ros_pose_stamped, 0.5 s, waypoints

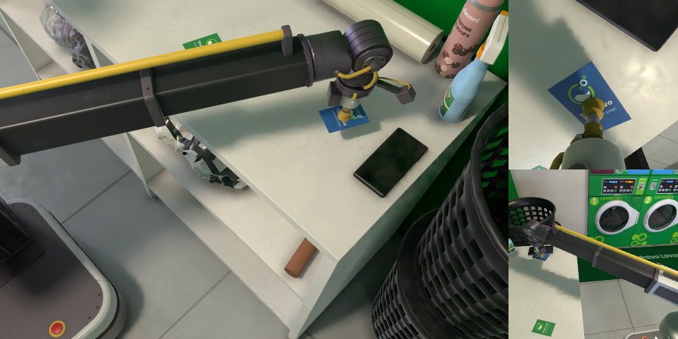R 541 765 968, 0 0 -100, 69 -73 0, 0. Camera 787 255 1727, -33 35 -88, 71 71 2
pose: {position: {x: 0.5413, y: 0.7654, z: 0.9680}, orientation: {x: 0.929, y: 0.370, z: -0.003, w: 0.001}}
gripper: {position: 0.0000}

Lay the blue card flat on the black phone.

pose: {position: {x: 0.6456, y: 0.7858, z: 0.9576}, orientation: {x: 0.848, y: 0.531, z: 0.000, w: -0.001}}
